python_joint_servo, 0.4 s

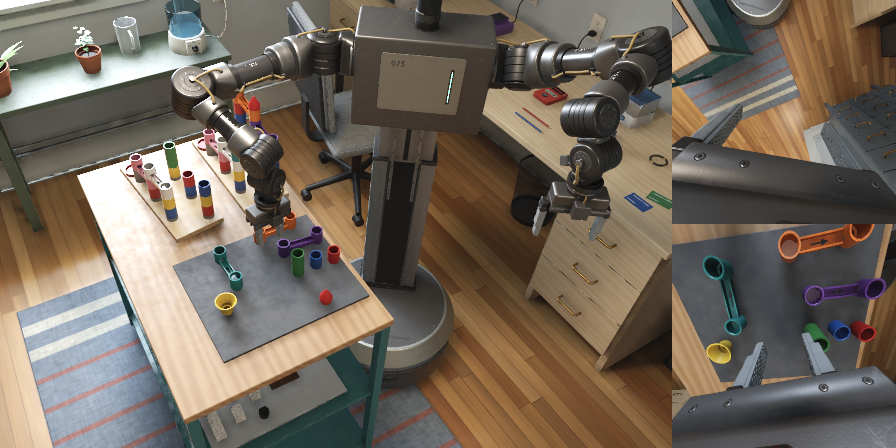R joints 92 54 -113 120 -71 -9 110, 401 -358 159, 1 0 -100, -69 72 -1, 50. L joints 130 32 -129 91 -75 32 142, 539 329 419, 1 0 -100, 0 100 0, 110. Torso joints 857. Base. Camera 1524 -93 1368, -70 -6 -71, -11 99 3
right.servo_j([1.601, 0.948, -1.974, 2.092, -1.236, -0.165, 1.918])
right.gripper.move(0.050)
left.servo_j([2.265, 0.562, -2.251, 1.592, -1.300, 0.567, 2.473])
left.gripper.move(0.110)
torso.move(0.857)
base.move(0.000, 0.000, 0.000)

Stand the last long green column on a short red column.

right.servo_j([1.496, 0.757, -1.967, 2.100, -1.203, -0.260, 2.109])
left.servo_j([2.264, 0.562, -2.249, 1.595, -1.299, 0.565, 2.477])
torso.move(0.858)
